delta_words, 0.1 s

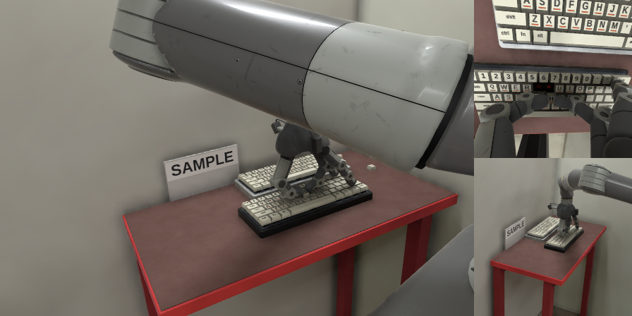R 126 403 747, 6 100 3, 90 -7 44, 9, tips 0 -20 158, 30 111 168, 0 12 160, -30 111 168. Camera 443, -3 38 92, 100 8 0

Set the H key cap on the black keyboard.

R right 0 tipaway 0 close 9t500502500i500500500m500497499r500500500
